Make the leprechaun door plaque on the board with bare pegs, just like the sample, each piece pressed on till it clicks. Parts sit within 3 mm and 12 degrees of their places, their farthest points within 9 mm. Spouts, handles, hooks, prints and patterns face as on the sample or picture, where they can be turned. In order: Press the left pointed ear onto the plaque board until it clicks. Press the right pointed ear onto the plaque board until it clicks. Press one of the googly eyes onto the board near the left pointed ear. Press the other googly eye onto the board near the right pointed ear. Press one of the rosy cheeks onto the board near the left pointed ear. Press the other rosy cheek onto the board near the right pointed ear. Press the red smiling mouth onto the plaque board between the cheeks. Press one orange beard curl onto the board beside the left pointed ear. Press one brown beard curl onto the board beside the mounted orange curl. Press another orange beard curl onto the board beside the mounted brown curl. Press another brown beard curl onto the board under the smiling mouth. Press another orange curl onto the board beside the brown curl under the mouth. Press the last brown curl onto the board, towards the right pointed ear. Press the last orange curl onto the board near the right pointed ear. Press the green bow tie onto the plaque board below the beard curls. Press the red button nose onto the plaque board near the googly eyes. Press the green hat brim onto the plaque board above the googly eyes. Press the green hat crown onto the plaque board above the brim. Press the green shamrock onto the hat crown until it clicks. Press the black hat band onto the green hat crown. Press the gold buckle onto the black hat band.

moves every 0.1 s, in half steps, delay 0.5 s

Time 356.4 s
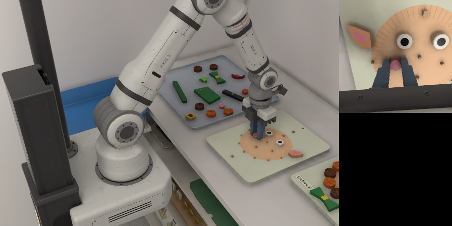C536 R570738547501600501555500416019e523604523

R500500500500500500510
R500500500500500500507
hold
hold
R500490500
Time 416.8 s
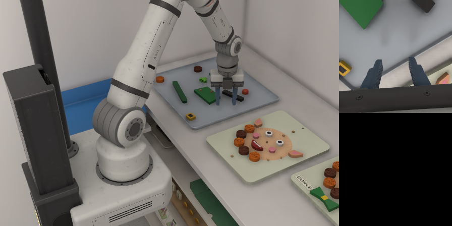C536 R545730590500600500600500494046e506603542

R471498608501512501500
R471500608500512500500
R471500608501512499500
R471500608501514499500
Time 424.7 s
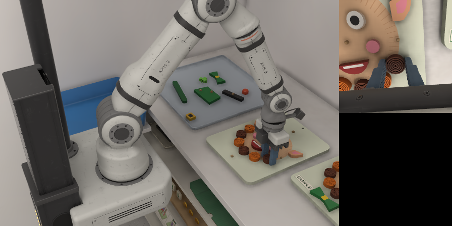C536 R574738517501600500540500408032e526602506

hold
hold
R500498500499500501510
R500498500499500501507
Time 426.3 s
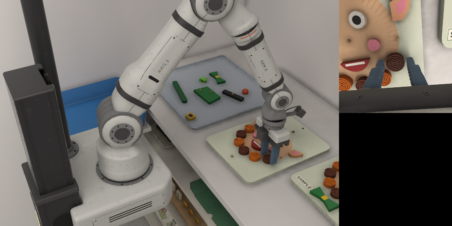C536 R574734518500600500540500408039e522599506

R434500596
R435500595
R434500596
R434500596
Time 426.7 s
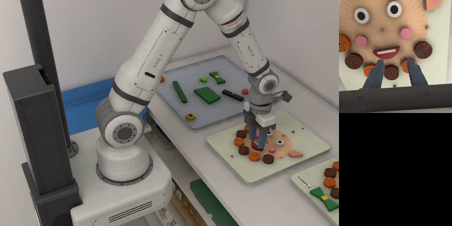C536 R563730534501600500540500408045e514595514

R435500598
R436500596
R434500596
R434500596
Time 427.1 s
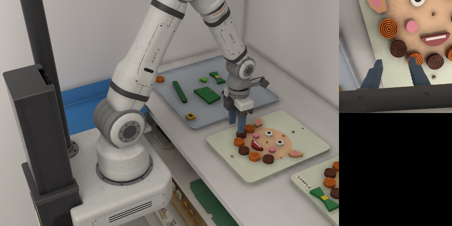C536 R549730554501600500540500408045e507594524

R435500598501498501500
R436500596
R435500598
R435500598
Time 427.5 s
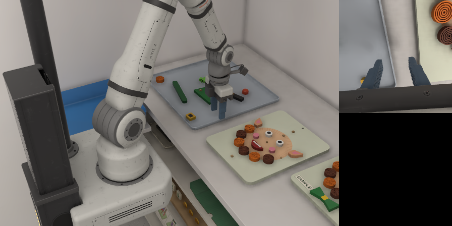C536 R535730574501600500540500408045e500596534

R434500596
R435500595
R435500595
R436500596
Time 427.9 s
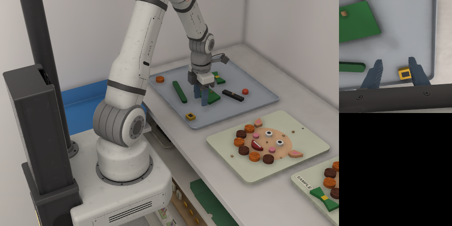C536 R521730594500600500541500409045e493599544

R435500598
R434500596
R437502591
R444504581
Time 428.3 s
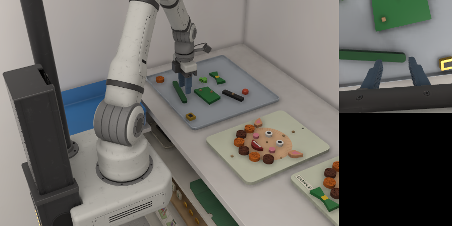C536 R509730611500600500541500409045e488602552

R456508565
R468510545
R482510528
hold
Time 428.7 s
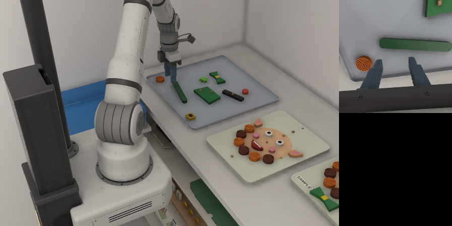C536 R494730634500600500541500409045e480611565

hold
hold
R500500500500498500500
R500500500
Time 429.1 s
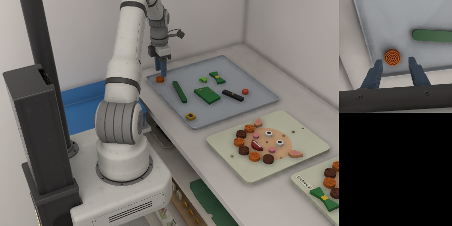C536 R487732644500600500541500409045e476618571

hold
R500510500
R499528499500502500500
R499538499
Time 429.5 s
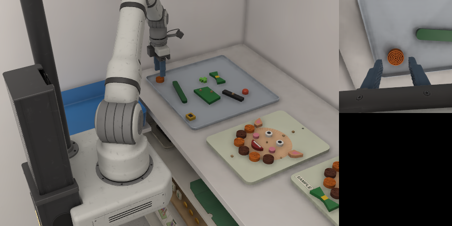C536 R487732644500600501541501409045e476618571

R499534499
R500522500
R500512500
R500506500
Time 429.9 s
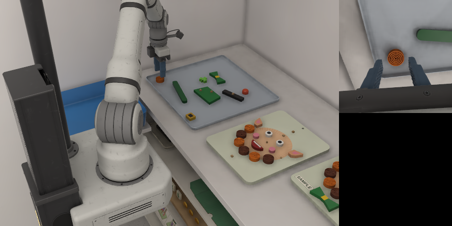C536 R486735644500600500541501409045e476619572

hold
R500500500
R500498500500500500460
R500498500500500500460
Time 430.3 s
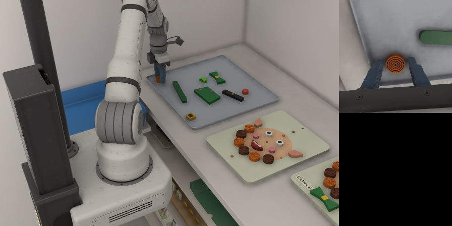C536 R486740644500600500541500409045e477622574

R500500500500500500460
R500500500501500499462
hold
R500500500500500500500
R500498500
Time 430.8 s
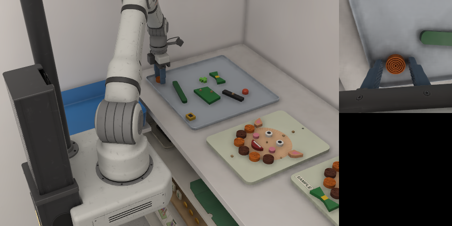C536 R486740644500600500541501409043e477622574

R500484500
R503466497
R515454481500504500500
R532456457500506500500
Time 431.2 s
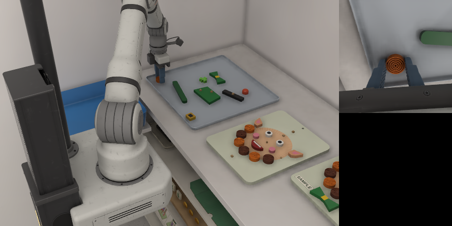C536 R486740644500600501541501409032e476622574

R550466436500508500500
R562480419500510500500
R567492414497510500500
R569496412497510500500
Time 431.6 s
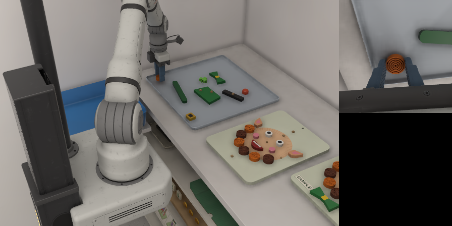C536 R487736644500600501541501409032e477618571

R569498412499510499500
R568500411500510500500
R568500411500510500500
R569500412500510500500
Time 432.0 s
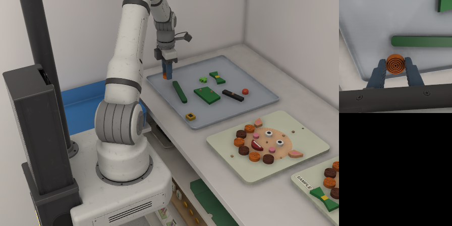C536 R498730630500600501534501406032e483609561

R570500411499510499500
R568500411499512499500
R568500411499512499500
R569500412500510500500
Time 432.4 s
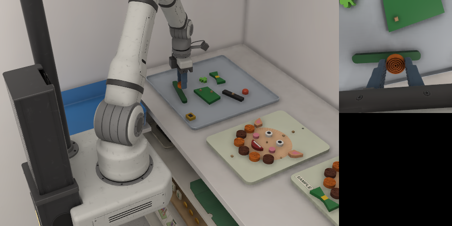C536 R512730612500600501528501404032e490603552

R569500412500510500500
R569500412499510499500
R568498411497510500500
R568498411497510500500
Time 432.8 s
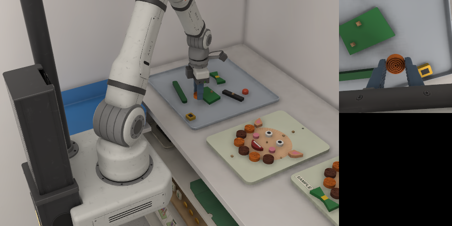C536 R526730593500600501520501402032e497599542

R569500412499510499500
R569500412499510499500
R569500412500512500500
R569500412500512500500
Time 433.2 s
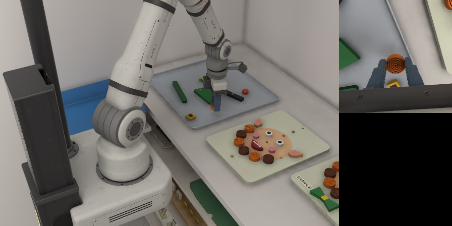C536 R541730575500600501513501401032e504597533

R569500412499510499500
R567500414499510499500
R569500412499510499500
R567500414499510499500
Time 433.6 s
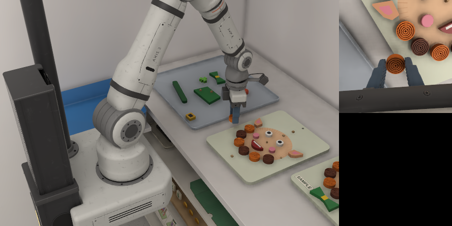C536 R554730559500600500506500400032e510597526

R562504419499510499500
R554508432500510500500
R540514449500508500500
R525516469500506500500
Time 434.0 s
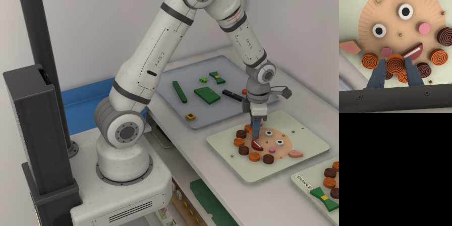C536 R570730538500600501497501400032e519598514

R511510485
hold
R500498500499500499500
hold
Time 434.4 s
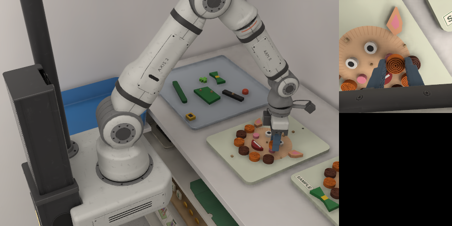C536 R582731522500600501490501400032e526602507

hold
R501508501
R501514501
R501516501
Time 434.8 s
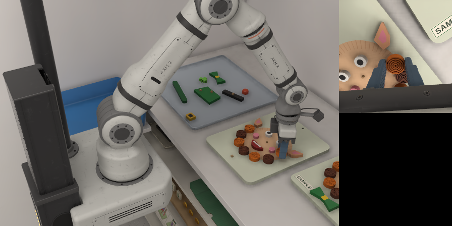C536 R585733519500600501488501401032e527603507

R500512500
R500510500
R500510500
R500514500
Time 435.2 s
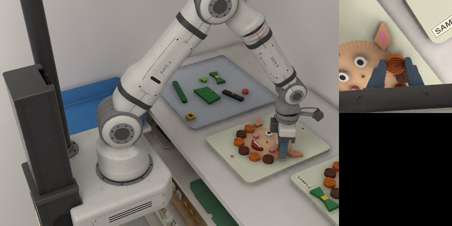C536 R585734520501600500488500401032e528603507

R500518500
R500520500
R500526500
R500528500
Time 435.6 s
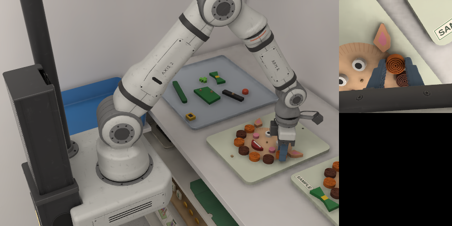C536 R585736520501600500488500401032e529604507

R500526500
R500514500
R499502501
R499500501
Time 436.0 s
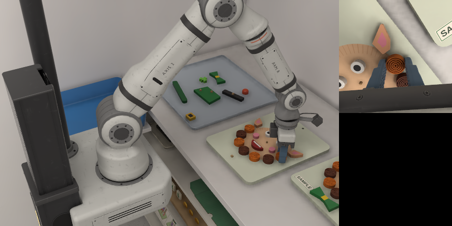C536 R585738520501600500488500401032e531606508

hold
hold
R499500501500500503510
R499500501501500501507
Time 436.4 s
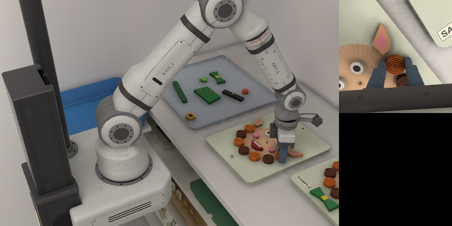C536 R585738520501600500488500401032e530606508

hold
R499500499500500500500
R500490497
R500472500
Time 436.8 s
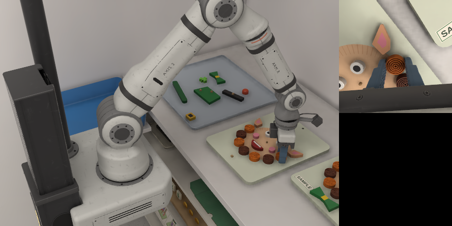C536 R585738520501600500489500401032e530606508

R497458514500494500500
R489456535500484500500
R479466563500472500490
R472478585500462500500
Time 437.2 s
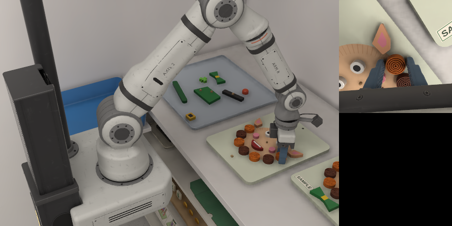C536 R585738520500600500488500401039e530606508

R469488599500454500500
R467494603500452500500
R467498603500454500500
R467500603500454500500
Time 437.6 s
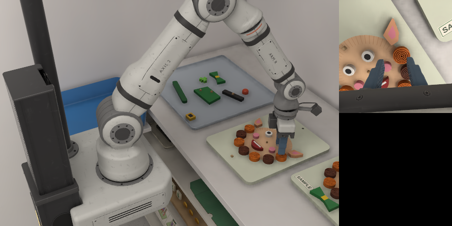C536 R583730524501600500496500400039e526602508

R467500603501454501500
R469500602501454501500
R469500602501454501500
R467500603500452500500
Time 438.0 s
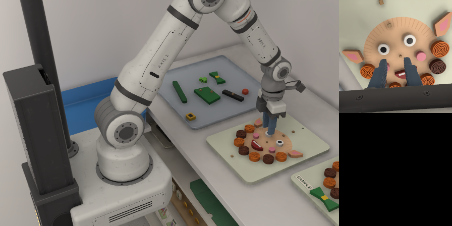C536 R576728548501600500532500405029e520601520

R467500603501452499500
R466500602503454500500
R467500600501454501500
R469500602500454500500
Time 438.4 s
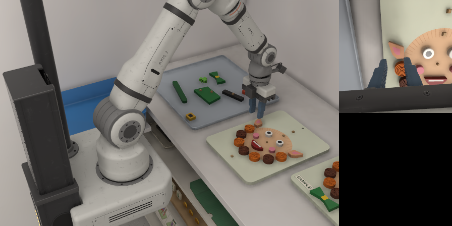C536 R569728569500600500561500421029e517603531

R467500603500454500500
R467500603500454500500
R467498603503454500500
R467500603503454500500
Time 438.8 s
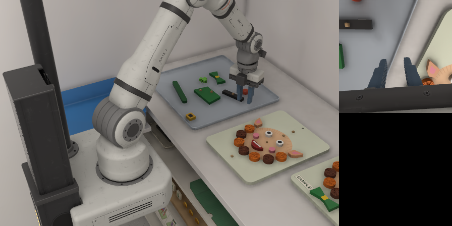C536 R562728591500600500584500446029e514607542

R467500603501454501500
R467500603500454500500
R470500598500454500500
R472500588500454500500
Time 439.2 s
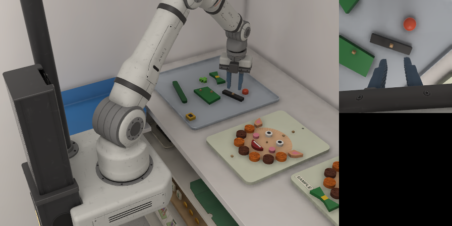C536 R556728609500600500596500473029e511612550

R477500570501460499500
R482500552503470500500
R489498529501482501500
R498500513
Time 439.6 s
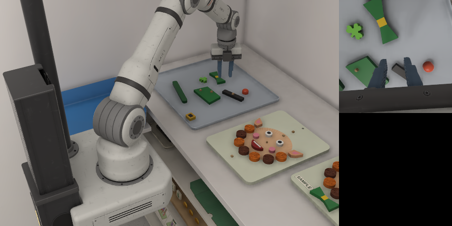C536 R548728633500600500599500511029e507623564

R500500503
hold
hold
hold
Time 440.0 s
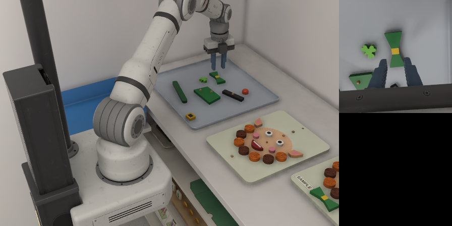C536 R544728644500600500595500532029e506629570

R501520499
R501538499
R499546499
R500540500
R499534499
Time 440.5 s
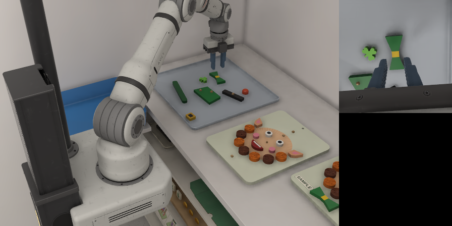C536 R544728645500600500594500534029e506630570

R500526500
R500516500
R500510500
hold
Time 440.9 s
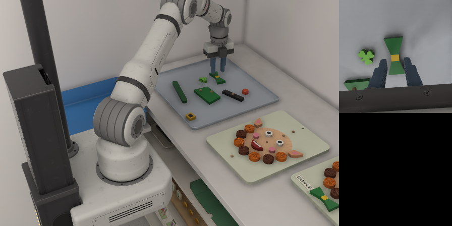C536 R544735645500600500594500533029e507634572

hold
R500498500500500500471
hold
hold
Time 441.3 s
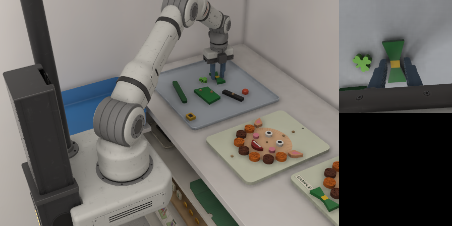C536 R544740645500600500594500533029e507637573

hold
hold
hold
R499498499
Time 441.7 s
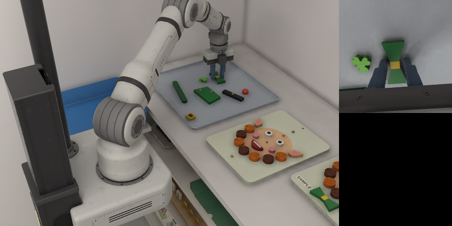C536 R545740645500600500594500533029e507637573

R499482499
R499466496
R501454475
R501456448500498500500
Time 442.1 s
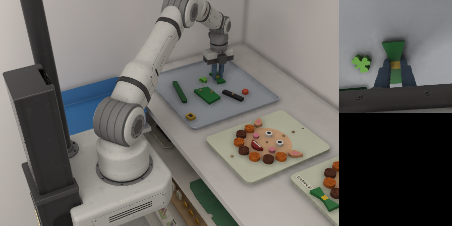C536 R545740645500600500594500533016e507637573

R502466419500496500500
R500478400
R501490391500496500500
R501496388
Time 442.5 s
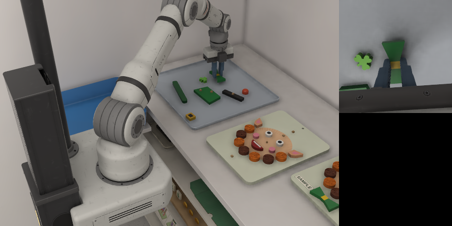C536 R544736645500600500594500534016e506632571

R502500390499496499500
R502500390497496500500
R501498388499496501500
R501498388499496501500
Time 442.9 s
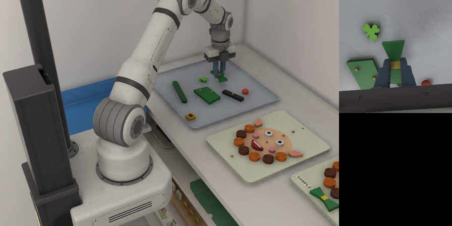C536 R545730630500600501594500535016e506620563

R502500390499496499500
R502500390499496499500
R501500391500496500500
R499498390499496501500
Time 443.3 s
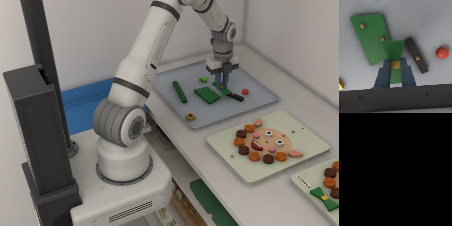C536 R545730604500600501592500538016e506606548

R501500388499496501500
R502500390
R502500390499496499500
R502498390499496499500
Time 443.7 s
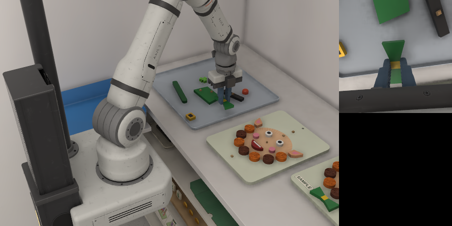C536 R546730581500600501591499541016e506599536

R501500388499496499500
R501502391499496501500
R501504401499496501500
R502508414
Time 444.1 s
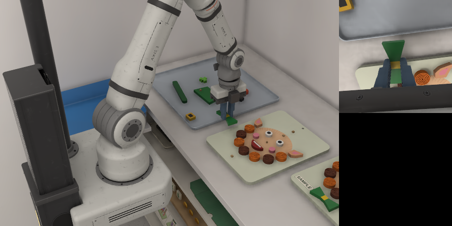C536 R546730558500600501590500543016e506594524

R501512436499498499500
R500514459
R499510482
R500504494500498500500
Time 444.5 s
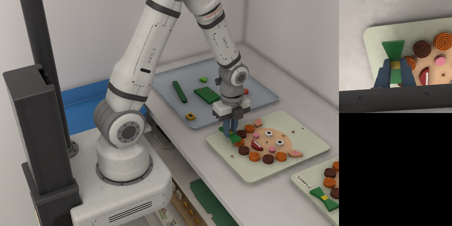C536 R546730538500600501589499545016e506591515

hold
hold
R500506500
R500514500
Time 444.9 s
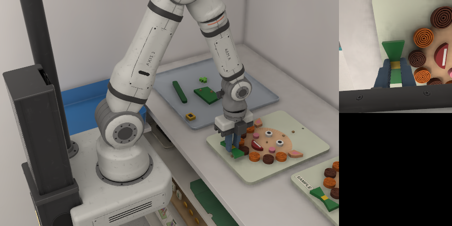C536 R547733523501600500588499547016e508591509

R500516500
R501512501
R500510500
R500510500
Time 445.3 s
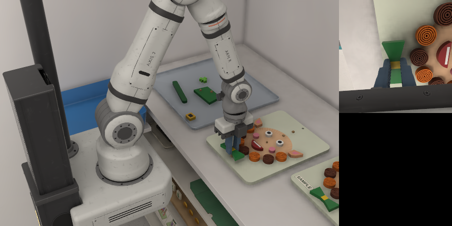C536 R547733523501600501588499548016e509591509

R500512500
R500516500
R500518500
R500520500
